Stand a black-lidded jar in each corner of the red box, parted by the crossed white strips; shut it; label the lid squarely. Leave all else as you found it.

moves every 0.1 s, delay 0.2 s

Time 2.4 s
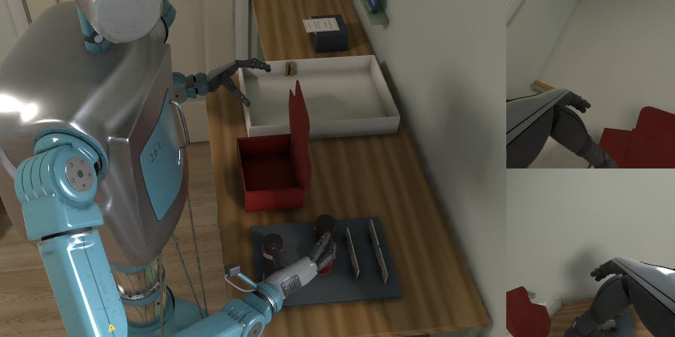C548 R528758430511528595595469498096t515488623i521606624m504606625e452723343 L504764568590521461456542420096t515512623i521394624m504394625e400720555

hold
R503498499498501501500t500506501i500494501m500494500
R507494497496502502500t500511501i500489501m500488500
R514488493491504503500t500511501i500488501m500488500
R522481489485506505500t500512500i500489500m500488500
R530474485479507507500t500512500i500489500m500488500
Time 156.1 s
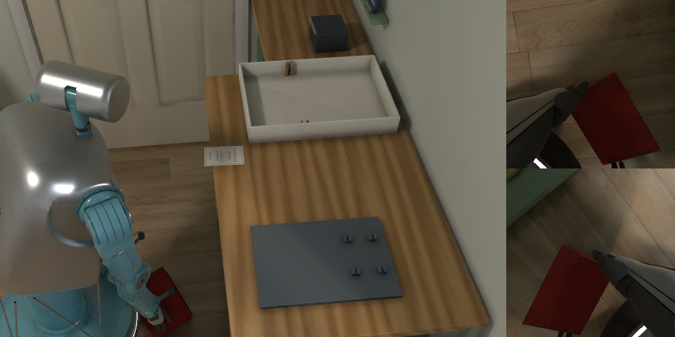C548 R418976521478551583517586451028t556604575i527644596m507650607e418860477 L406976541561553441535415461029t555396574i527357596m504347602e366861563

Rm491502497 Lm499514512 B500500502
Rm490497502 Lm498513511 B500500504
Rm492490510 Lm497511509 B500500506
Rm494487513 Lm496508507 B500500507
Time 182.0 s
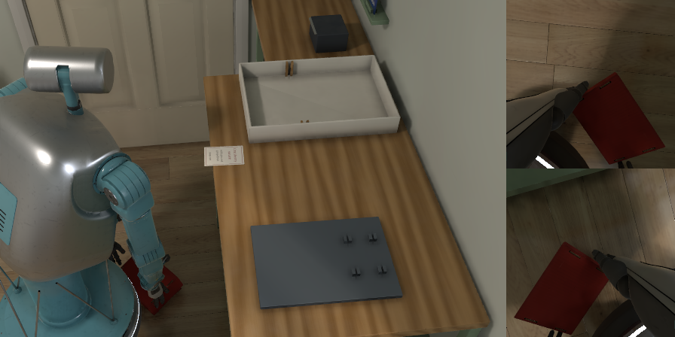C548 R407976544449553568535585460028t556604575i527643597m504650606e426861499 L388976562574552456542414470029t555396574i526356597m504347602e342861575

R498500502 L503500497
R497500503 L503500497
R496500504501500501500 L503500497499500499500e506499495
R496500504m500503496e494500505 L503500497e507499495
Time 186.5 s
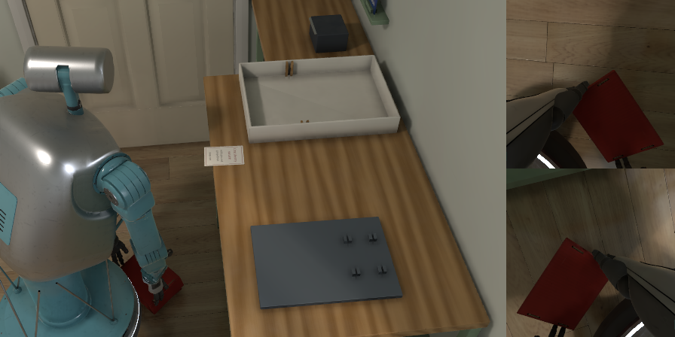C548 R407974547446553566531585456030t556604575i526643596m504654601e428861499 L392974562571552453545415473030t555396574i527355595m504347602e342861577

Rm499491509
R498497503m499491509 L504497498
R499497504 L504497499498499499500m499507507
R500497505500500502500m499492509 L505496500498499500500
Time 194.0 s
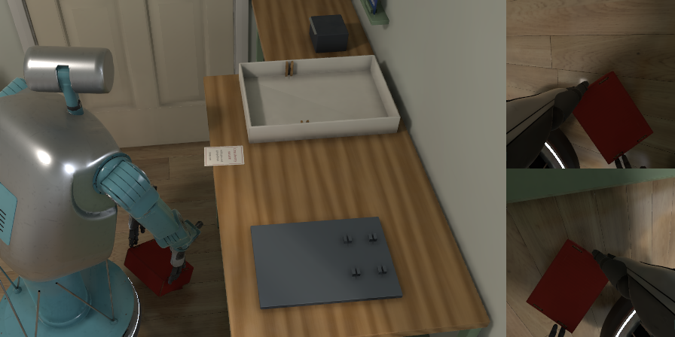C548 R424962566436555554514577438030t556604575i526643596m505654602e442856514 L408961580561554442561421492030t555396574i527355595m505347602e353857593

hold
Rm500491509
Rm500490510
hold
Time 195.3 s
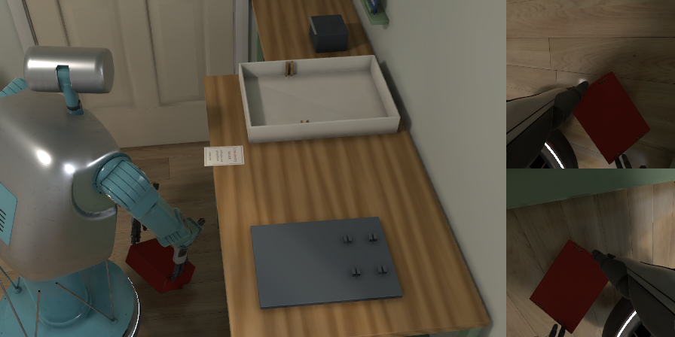C548 R426960568436555554515578439030t556604575i526643596m504653602e443856514 L410960582561553442561421492030t555396574i527355595m505346602e354856594

R503495509503501500500 L508496504500499498500
R503496509 L507496504500499498500
R503496509503501500500m500493508 L507496503500499498500m499506507
R503496509 L507497504500499498500
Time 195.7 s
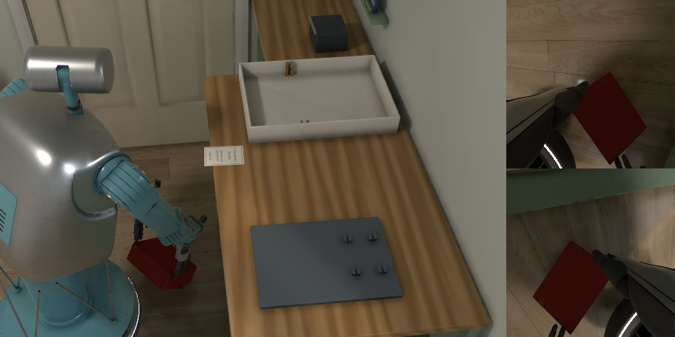C548 R428959570437555555516578440029t556604575i526643596m504653602e444856515 L412959585562553443560420491030t555396574i527355595m505346602e354856595

R503496509503501500500 L507497504501499498500m498505506
R503496509503501500500m501493507 L507497504501499497500m499507507
R503496509504501500500m501494506 L507497504501499497500m499507507
R503497509504501499500 L508497504501499497500
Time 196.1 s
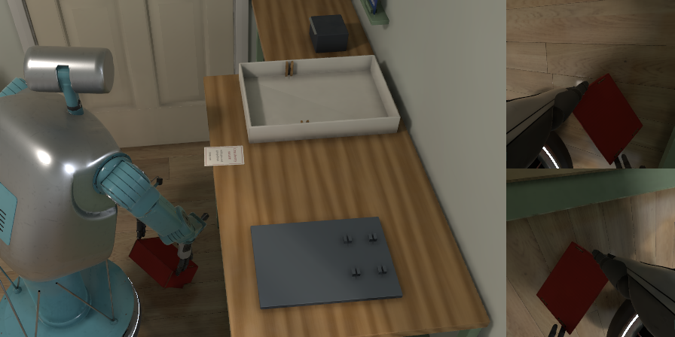C548 R430958573437555556517579441030t556604575i526643596m505654602e445855516 L415957587563553444558419489030t555396574i527355595m505346602e355855596

R503497509504501499500m499492507 L508496503501500497500m498506506
R503497508503501499500m499492508 L507496502501500497500m498507506
R502497507503501500500 L506497501
R500498506m499492508 L504498500500499498500
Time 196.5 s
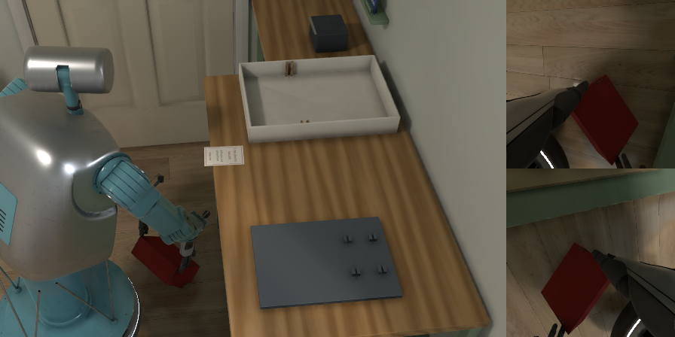C548 R432957575439555557519580444030t556604575i526643596m505653602e446855516 L417957589564553445556418487030t555396574i527355595m505347602e354855597

R499498505502501500500 L504498500m498508508
Rm498492508
Rm498492509 L503499498
hold
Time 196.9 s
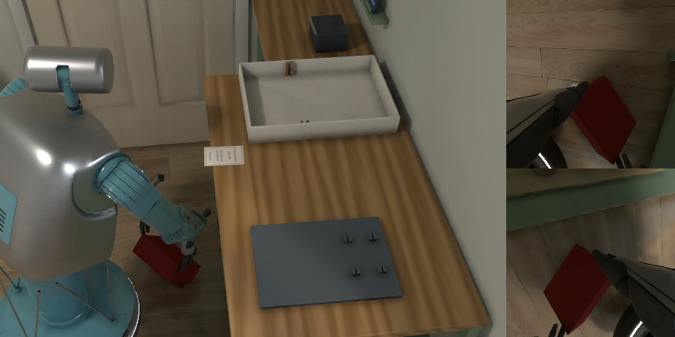C548 R433957576439555558520581445030t556604575i526643596m506653602e446855515 L417956590565553445555418486030t555396574i527355595m505347602e354855597

Lm498508509
hold
R497499502m498492508 L502498496m498508508 B501500500
R495499500 L500499495m498507507 B503500500
R493499498 L498499493 B506500500
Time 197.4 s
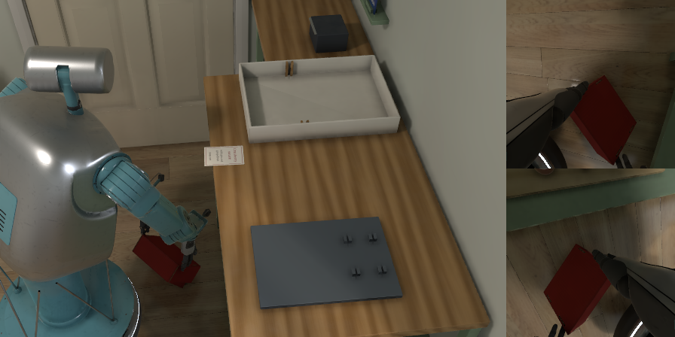C548 R433957576439555558520581444030t556604575i526643596m505654602e446855515 L417956590565553445556418486030t555396574i527355595m504347602e354855597

R492499496e503501491 L497499491 B508500500
R490499495m498492508e504501490 L495499490 B510500500
R489498494e502502487 L494499488m499507507 B512500500
R488499493e501504485 L493499487e485503503 B514500500
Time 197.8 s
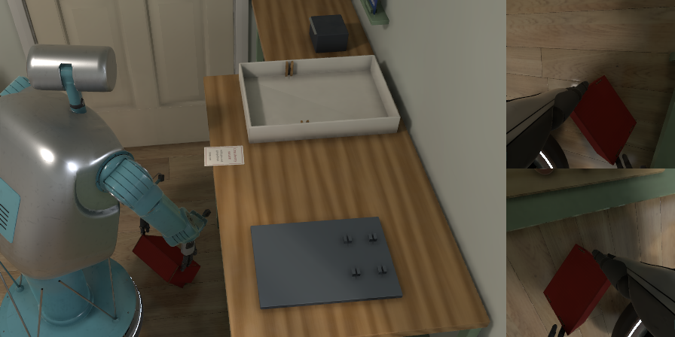C548 R433957575439555558520581444030t556604575i526643596m504653602e450855514 L417956590565553445556418486030t555396574i527355595m504347602e353856600

R487499492e500504485 L492499486e485502503 B515500500
R487499491 L492499486 B515500500
R486498491 L491498485m500507508 B515500500
R486499491 L491499485499499499500 B515500500
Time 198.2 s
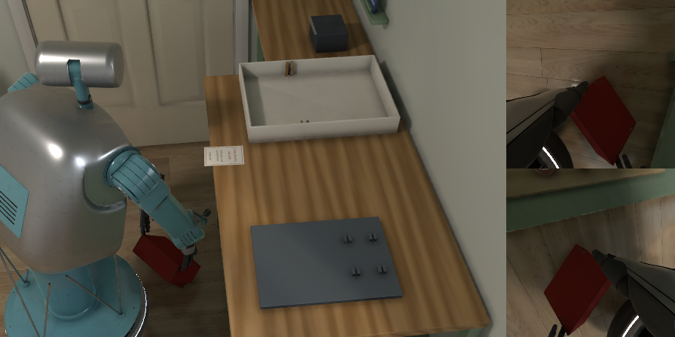C548 R433957576439555558520581444030t556604575i526643596m504653602e455857513 L417956590565553445556418486030t555396574i527355595m504347602e351857605

R486499491 L491499486 B515500500
R487499492 L492499486 B514500500
R488499493 L493499487m499506507 B513500500
R489498494 L494499488 B512500500
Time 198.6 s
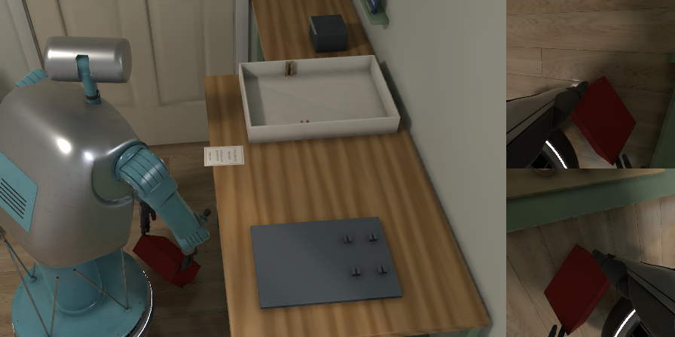C548 R433957576439555558520581444030t556604575i526643596m504653602e459857512 L417956590565553446556418486030t555396574i527355595m504347602e350858609

R490499495 L495499490m499507508 B510500500
R491499497 L496499491m500510510 B507500500
R493499498m498493507 L498499493m500511510 B505500500
L500499494m500506506
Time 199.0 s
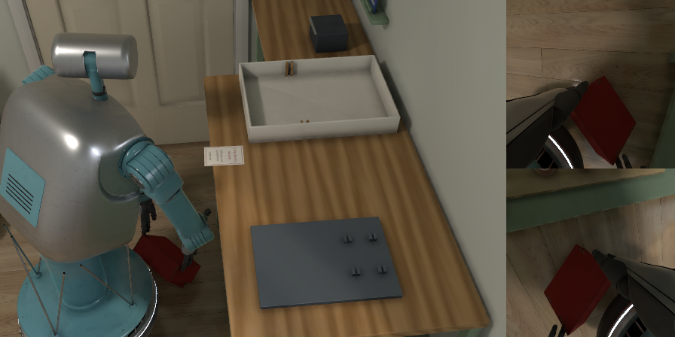C548 R433957576439555558520581444030t556604575i526643596m504653602e461858512 L417956590564554445556418486030t555396574i527355595m504347603e350858612

R496499502 Lm499506506
Lm499505505
Lm499506505
hold
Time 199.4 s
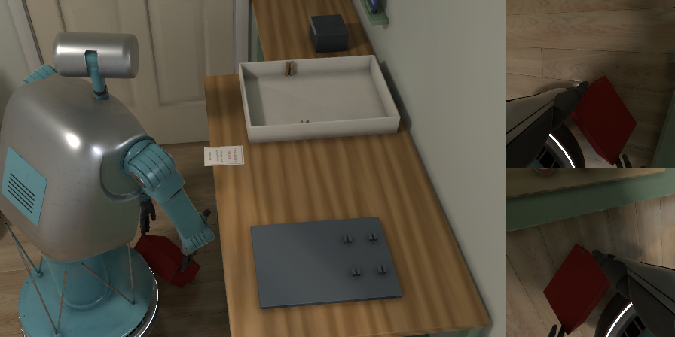C548 R433957575439555558520581445030t556604575i526643596m504653602e461858512 L417956590565553445556418486030t555396574i527355595m505347602e349858612

hold
R498498504 L503499498m498506506
R499499505 L504499499m498505506
R501499506501501502500 L505498501
R502499508m499493508 L506499502m499506507
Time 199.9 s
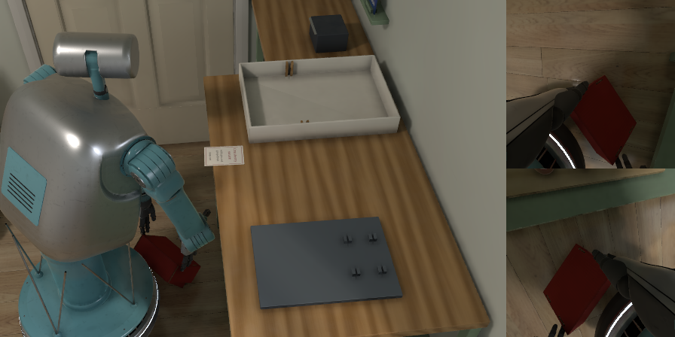C548 R433957575439555558520581445030t556604575i526643596m504653602e461858512 L417957590565553445556418486030t555396574i527355595m505347601e349858612

R503499509 L507499504498499500500
R504499510 L508499504m499507507
R504499510501501502500 L508499505
R504499510m500493507 L508499505
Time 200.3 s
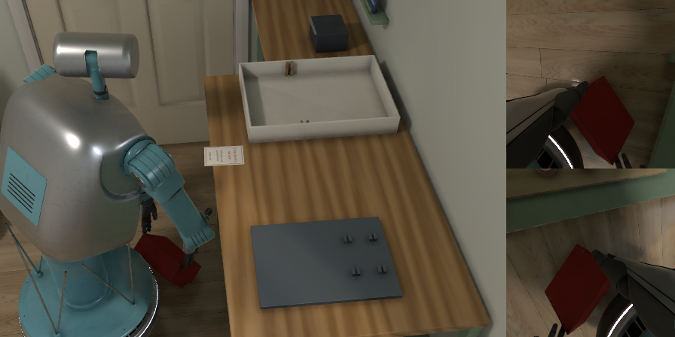C548 R434957577439554557519581444030t556604575i526643596m504654602e462858514 L419956592565553445556418487030t555396574i527355595m505346602e352858612

R504500510 L508500504
R504500510m499493507 L509500504m498506507
R504500510m499492508 L509500505499499499500
R504500510 L508500505
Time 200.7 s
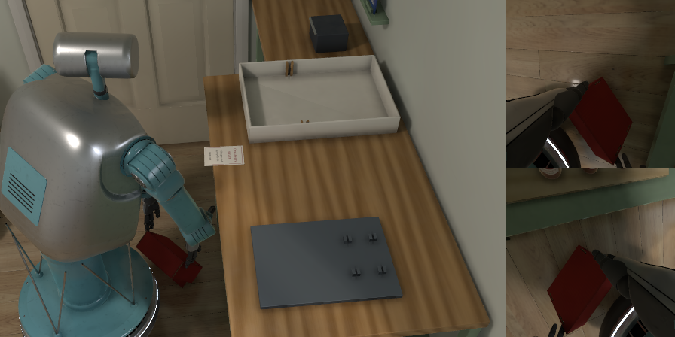C548 R437957580438554557519581444030t556604575i526643596m504654601e461857518 L421957595565553445556418487030t555396574i527355595m505347602e355858613

R504500510502501500500 L508500504
R503500510 L508501504500499499500m498506506
R503501510502501500500 L509501504500499498500
R504501510502501500500 L508501504501499498500
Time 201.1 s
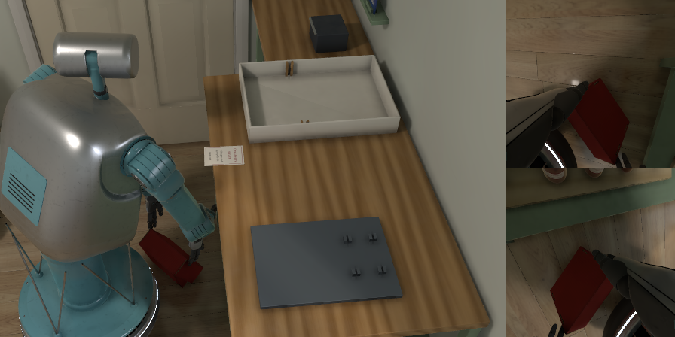C548 R439958583439554557519581444030t556604575i526643596m504653602e461857521 L424957597565553445556418487030t555396574i527355595m504346602e358857613

R504501510503501500500 L508501504501499498500
R504501510503501500500 L508502504501499498500
R503502510503501499500 L508502504501499498500
R503502510503501499500 L508502504501499498500m499506506
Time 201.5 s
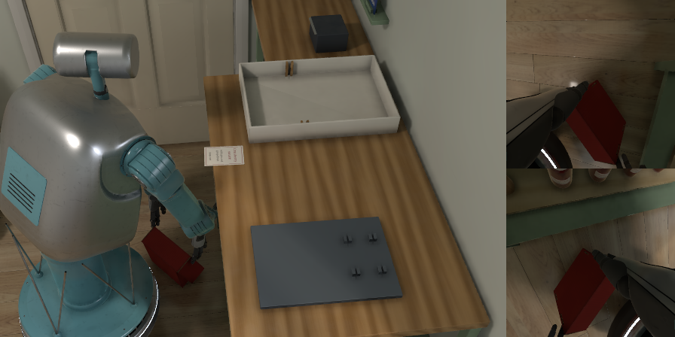C548 R442959585439554558521581446030t556604575i526643596m505653602e460857524 L426958600566553446555417485030t555396574i527355595m504347602e362857612

R503502510504501499500 L509502504501499497500
R504502510505501498500 L509502504502499496500
R503501510506501497500 L508502504504499495500
R502501510507501496500 L507502503505499494500
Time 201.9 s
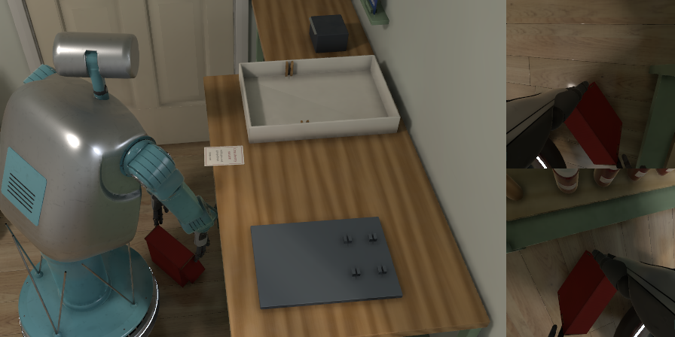C548 R444960588441554560523582448030t556604575i526643596m504653602e459856528 L428959603567553448553417483030t555396574i527355595m504347602e365857611

R502502508508501496500 L506502502505500493500m500506507
R501502507508501496500 L506502501505500494500
R500501506506501497500 L505502500504499495500
R498500505504501498500 L503501499502499496500
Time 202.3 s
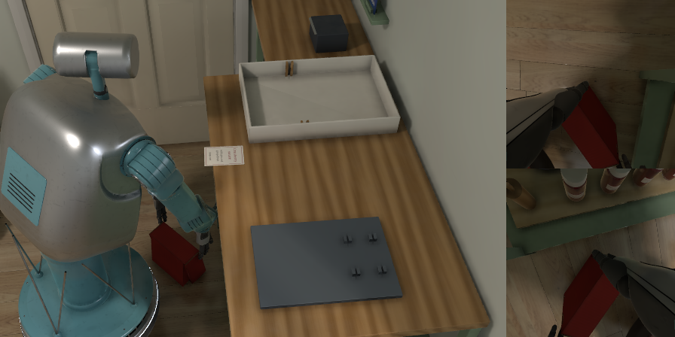C548 R446961591445554564529584454030t556604575i526643596m505653602e457857528 L431960605570552452547415476030t555396574i527355595m505347602e365857610

R497500503503501500500
R497499503 L502499498m498506506
hold
hold
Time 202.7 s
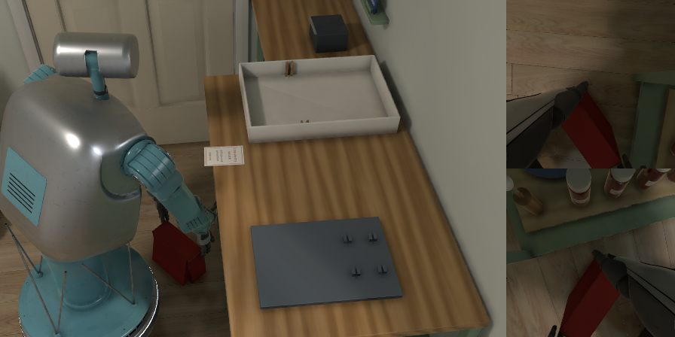C548 R447962592447554565532584457029t556604575i526643596m505653602e457857528 L431961606572552454544415473030t555396574i527355595m506347602e365857609

R498498501 L501499498
R499499500 L499499499499499499500m497506506
R501499498502500500500m498493507 L497499501500499499500
R503499496 L494500503501499499500
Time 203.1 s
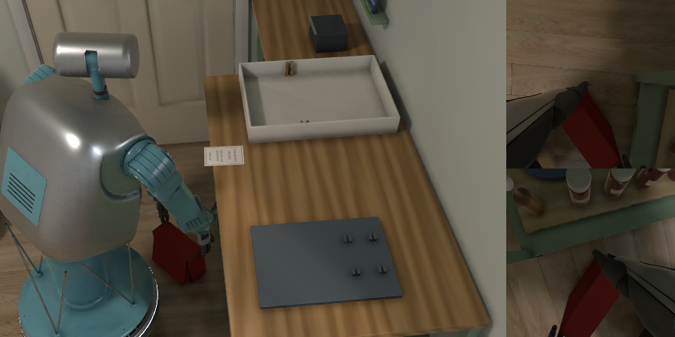C548 R447962591447553566532584457029t556604575i526643596m505652603e457857527 L431961606572552454544414473030t555396574i527355595m505347603e365857609

R504500493502501498500m498495506 L491501503502499499500m498504504
R504501491502501497500 L489502502503500499500
R500503489503501496500 L489502499504500498500m501497497
R497503489504500496500m501503496 L490503496505500496500m502495495
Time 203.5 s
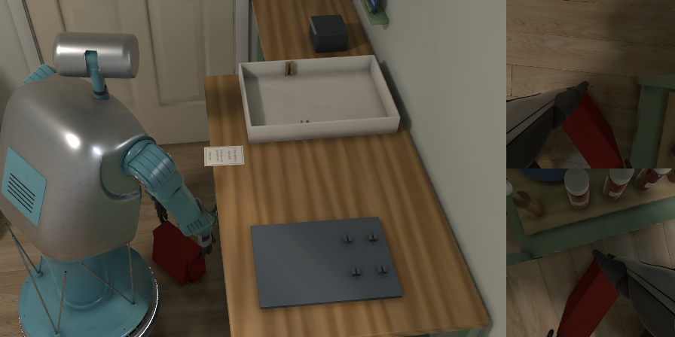C548 R448962589448554567534584459027t556604575i526643596m503648608e458858523 L429961607573552456544415471027t555396574i527355595m502352607e360858610

R493504489505500495500m501506493 L490504492505500495500m502495495
R492504489506500495500m501506494e495503485 L490504491505499495500e487503493
R490504490506500495500m501504496e492503486 L490504489506499495500
R490504490506500495500e488504486 L491504489506500494500
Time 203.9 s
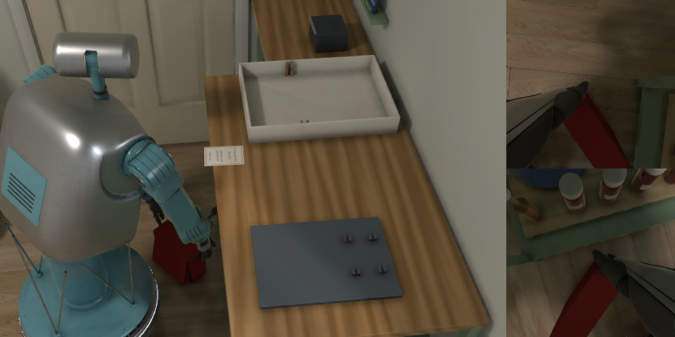C548 R447963585452553570539584464029t556604575i526643596m504651604e456859517 L425962605575551459539415465030t555396574i527355595m504347603e354859608

R490504489506500494500e483504487 L491504490506500494500
R490504490506500494500m500500499e481504488 L491504490506500494500
R490504490506501494500m500500499e479504490 L491505489506500494500
R490505490506501495500m500499500e477503492 L490505490506500495500
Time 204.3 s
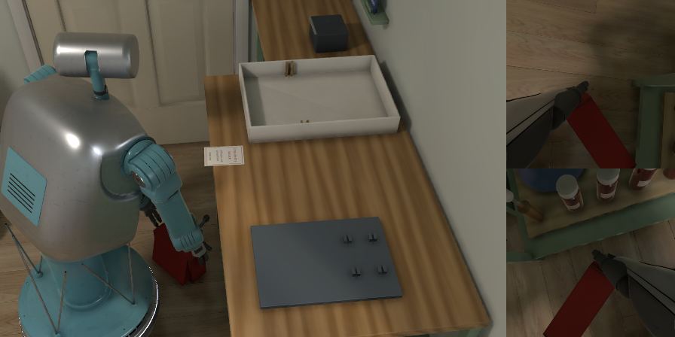C548 R443964581455550574546584471029t556604575i526643596m504652604e451860511 L421964601580548464532415458030t555396574i527355595m504347602e350861601

R491504489506500495500m500503496 L491504490506499495500
R491504489506500494500 L490504490506499495500
R492504490505500494500 L491504490506500495500
R492504491504500496500m500504495 L492504491505500496500
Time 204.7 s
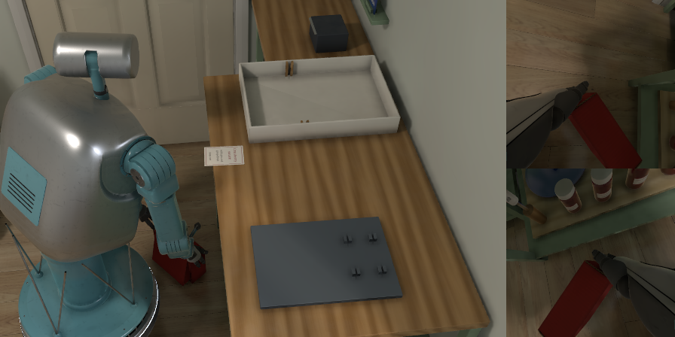C548 R440966577459546579552583478027t556604575i526643596m504649607e441862509 L417965597583545468526417451030t555396574i527355595m504347602e349862592

R494503494503500497500 L494503494503500497500
R496502497503500498500 L497502496502500498500
R498501498 L499501498
L500500499
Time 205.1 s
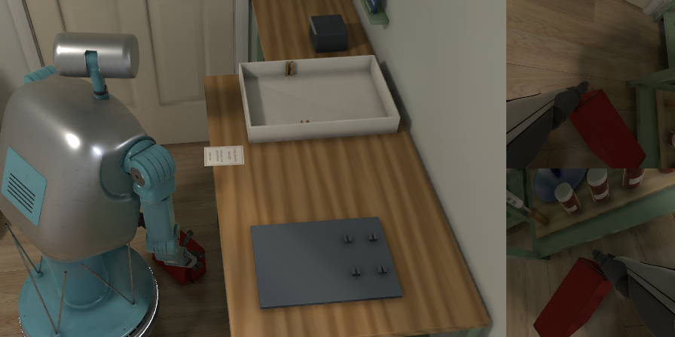C548 R437967573462544581557580484028t556604575i526643596m504650606e437862510 L414967594586542471521419445030t555396574i527355595m504347602e351862588

Rm500499500
Rm500503496
hold
R500499501
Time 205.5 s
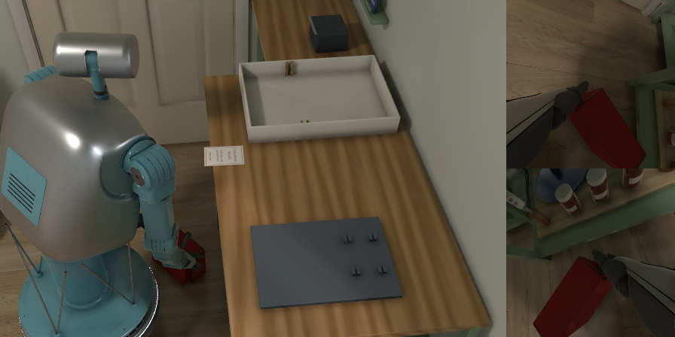C548 R437967573462543582557580484027t556604575i526643596m504649608e437862510 L414967593586542471521419445030t555396574i527355595m504347602e351862587

L501500500
R500500502 L502500500
R500500503 L503500500
R499499504 L504499499500500499500
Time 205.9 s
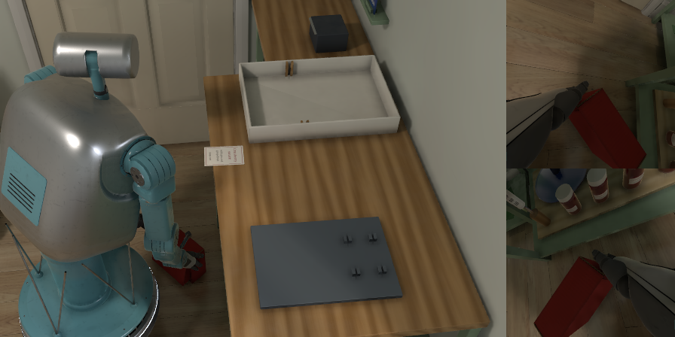C548 R437967574462543582557580484028t556604575i526643596m504650607e436862510 L415967593586542471521419445030t555396574i527355595m504347602e351862587

R498499504 L505499498
R497500504500500501500 L506499498499500499500
R497500504 L506499497
R497500504501499501500 L505499497499501500500
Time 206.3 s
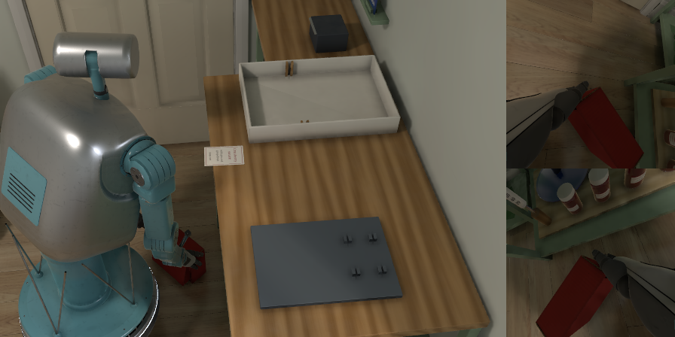C548 R436967575462543582557581484028t556604575i526643596m504650607e436862511 L417966593586541471520419445030t555396574i527355595m504347602e353862587

R496499504 L504500496
R496499504m500503496 L504500497
R496499504m500503496 L504500496500500499500
R496500504m500502496 L503500496
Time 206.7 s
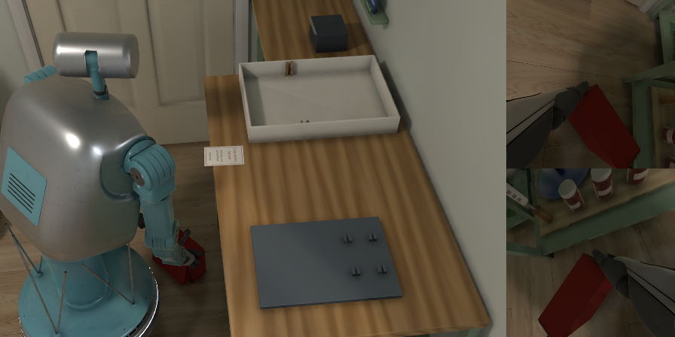C548 R435967577461543582556581485029t556604575i526643596m505652604e436862513 L418966592586541469520418446031t555396574i527355595m505346601e354861587

L502499497499500499500
Rm499501497 L502499498m499503503
R498499502m499501497
Rm499497501 Lm498504505
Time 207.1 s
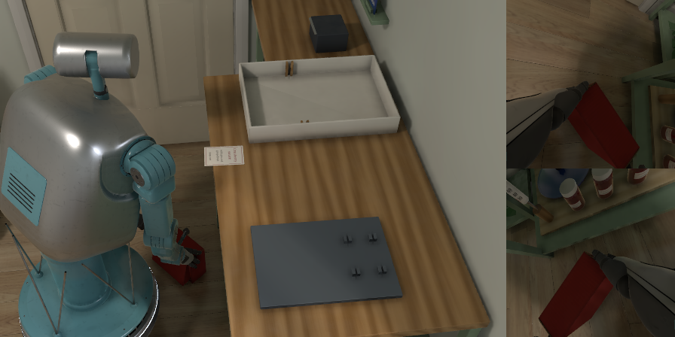C548 R434967577461543581557581484030t556604575i526643596m505654602e435861514 L419966591586541470520418446031t555396574i527355595m506344599e355861587

hold
Rm499499499 Lm497504505
Rm499499498 Lm497505506
R499499501501500501500i500501500m499498500 Lm497506506
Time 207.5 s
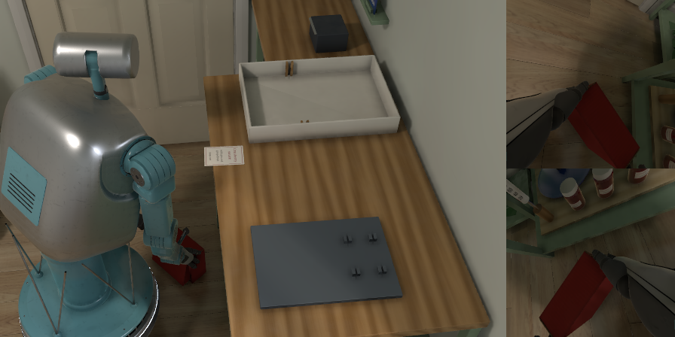C548 R434967577461543582556581485030t556604575i527643596m505654599e435861514 L419966591586541470520418446031t555396574i527355595m506344599e356861587

Rm499499500 Lm497506507
Ri500499502m499499502 Lm497506507
R500500500i500499501 Lm497506507
Rm499498503
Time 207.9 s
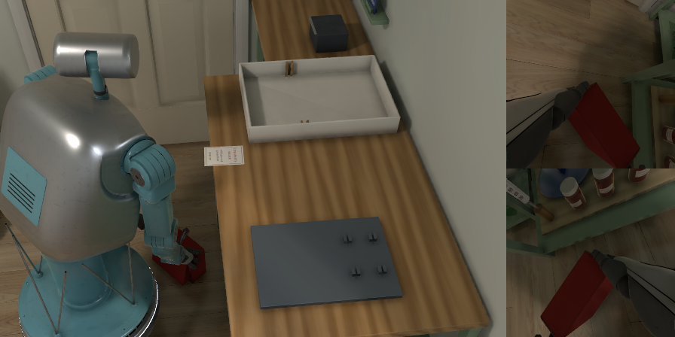C548 R434967578461542582556581485031t556604575i527645596m504655598e436861514 L419967591586541470520419445031t555396574i527355595m505345601e356861587

Rm499498504 Lm497506507
Ri500498502m499498504 Lm497507507
Lm497506506
Lm497506506
Rm499497504 Lm497506506
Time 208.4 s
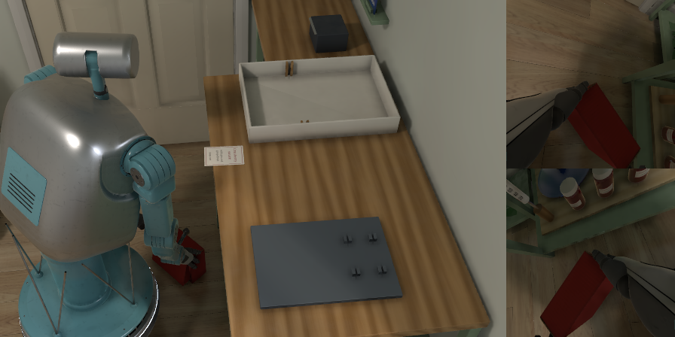C548 R434967577461542582556581485030t556604575i527643597m504655600e436861514 L419967591586541470520419445030t555396574i527355595m505346601e355861587

Lm497507507
Rm500497504
Rm500496505
hold
Lm497507507
Rm499496505 L503498498m497507508
R498498502 L503497497
R498496502 L503496497
R498495501i501500500 L502495497
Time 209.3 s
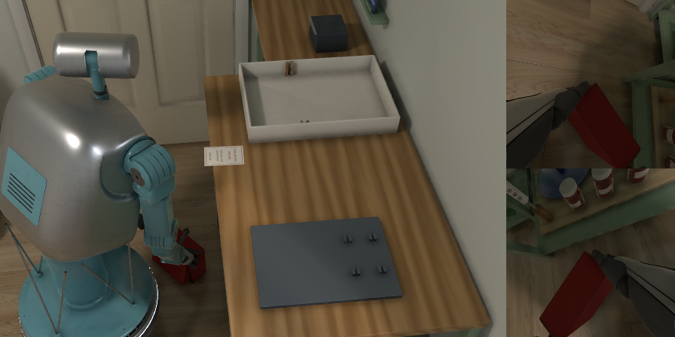C548 R434967577461543582556581484030t556604575i527643597m504654601e436861513 L419966591586541470520419445030t555396574i527355595m504346601e355861587

R498495501 L502494498m499507508
R498494502m500496505 L502493499
R498494502i500500501m501496505 L503493498m501507507
R498494502m501496505 L503494498m502508508
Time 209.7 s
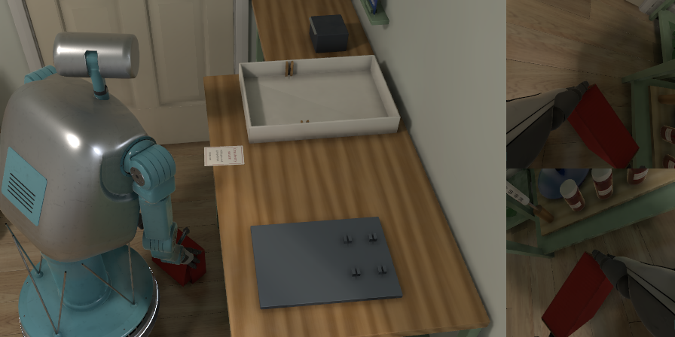C548 R434966577461543582556581484031t556604575i527643597m503655600e435862509 L419965591586541470520418446030t555396574i527355595m501346602e351862586

R499494502i499499501 L503494498
R498495502i499499501m501495506 L502495498m502507506
R498496502 L503495499m502507506
R498497503m501495505
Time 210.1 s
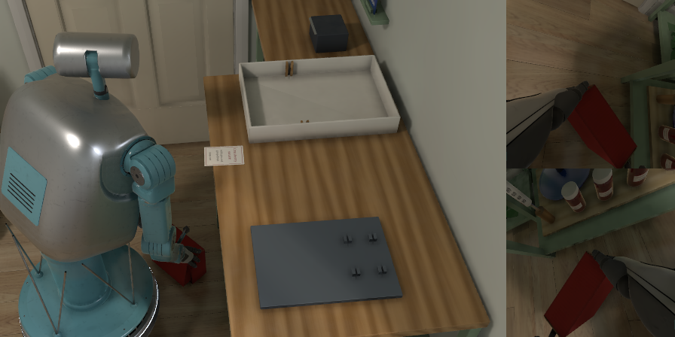C548 R434964577461543582556581484031t556604575i527644597m504655600e435862506 L419963591586541470520418446030t555396574i527355595m503347602e347862585

L503497498m502507507
Ri500501499 Lm502506507
Rm501493506
Ri500501498m500493507 Lm502507508
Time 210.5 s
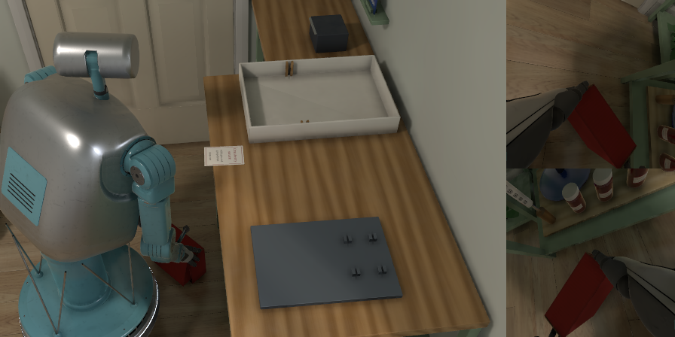C548 R434963577461543582556581484030t556604575i527643598m504654601e435862505 L418963591586541470520418446030t555396574i527355595m504347601e346861585

hold
hold
R499498502m500493508 L502499499499501498500
R500498501502499501500i500501498m500493508 L502498500
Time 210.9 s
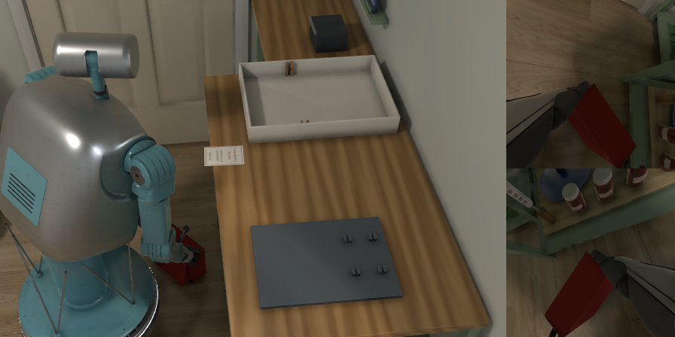C548 R434963577461543582556581484030t556604575i527643598m504653601e435861505 L418963591586541470520418446030t555396574i527355595m505346602e346861584

R501498500 L500498501499501498500m500508508
R502498499502499502500m501494506 L499498502499501498500
R503498498502499502500i500502496 L497498503499502497500
R504498496i501503495 L497498504498502497500m500505505
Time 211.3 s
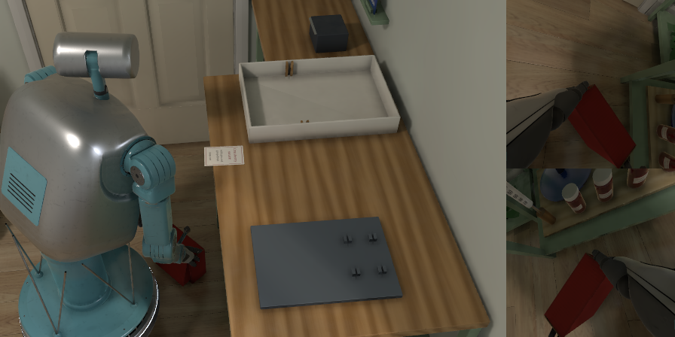C548 R435963576460541582555582486028t556604575i526642599m504652603e437862504 L418962592586540469519417447029t555396574i527355595m505349604e345862586

R505499496502499501500i501503496 L496499505
R505500495502499502500m500497503 L496500504498501498500m500503503
R504502496m500499502 L497502503
R503504497500499501500m500501500 L498504502m500500501
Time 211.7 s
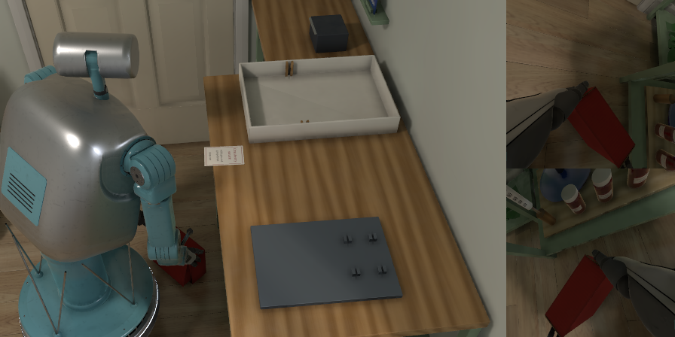C548 R437962575458539582554583488027t556604575i527642599m505649606e441861503 L416962593587537466515416448028t555396574i527355595m504352607e344861591

R502506498m500503497 L499506500499500501500m500499500
R501506499499500501500m500504496 L500506500m500496496
R499505501m500503496 L502505499m500496496
R498504502500500501500 L503504498m500496495
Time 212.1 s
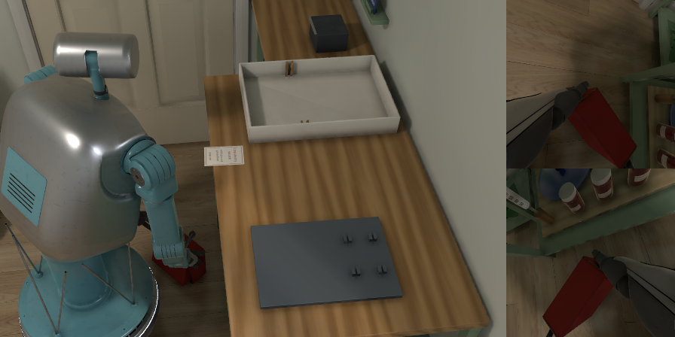C548 R437964574457538582553584488028t556604575i527642599m505652604e443861506 L416964593587536466515415449028t555396574i527355595m504351607e347862593

R496503504m500502497 L504502496499501500500
R495501505501499501500m500503497 L504501495499501499500m500498497
R494500505 L505500495m500499499
R494500505 L507499494499500499500m499498497
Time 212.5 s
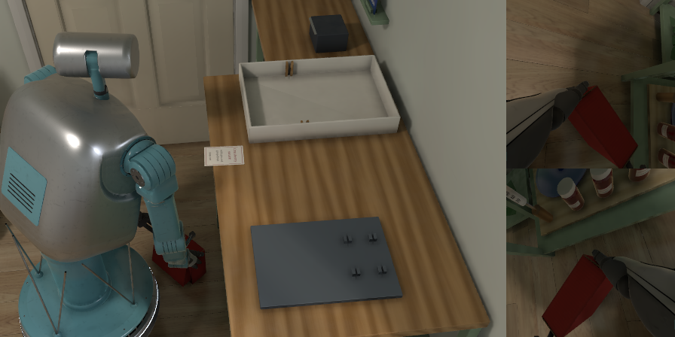C548 R436965575456537582552585489029t556604575i527642599m505653603e442862510 L417965592586536465515415450030t555396574i527355595m505348604e351862593

R494500506i500501499m499498501 L507499494
R494499506501499501500i500501498m499498501 L507499494m499503503
R494499505i499500499 L507498494498501498500m498504504
R495498505i499497503m498498502 L506497494m498504504
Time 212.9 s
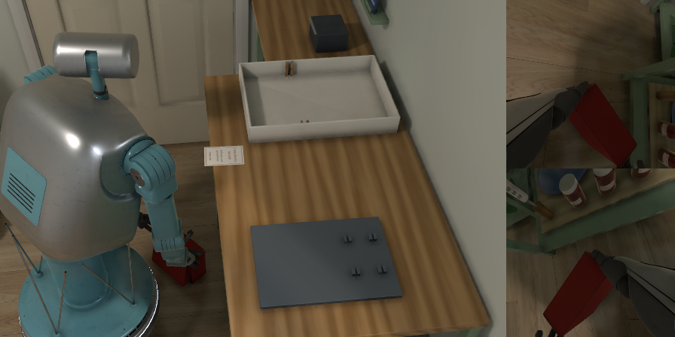C548 R435966576456538581552584489031t556604575i527644596m505656599e441862512 L418965591586537465516415450031t555396574i527355595m506345600e354861591

R495498505502500502500i499499500m498498502 Lm497505504
Ri498496503m498497503 Lm497505504
Ri499499499m498497504 Lm496503501
Ri498496503m498496505
